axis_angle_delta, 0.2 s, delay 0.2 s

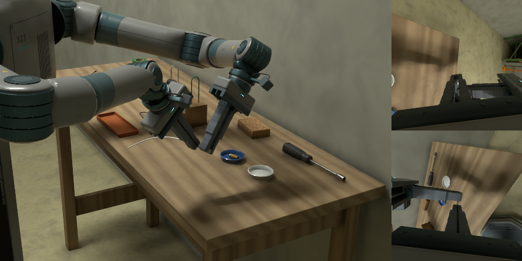R 573 -42 133, 29 55 -78, -38 -69 -62, 2. L 613 -52 131, -31 -52 -80, -38 -70 60, 11. Camera 921 -1281 708, -24 89 -39, 96 27 2

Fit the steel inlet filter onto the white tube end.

right position: 0.4 -0.2 0.0; rotation: -0.37 -0.57 -0.73 0.9; gripper: 0.0
left position: 0.7 -0.3 0.1; rotation: -0.66 -0.73 0.16 0.4; gripper: 0.0
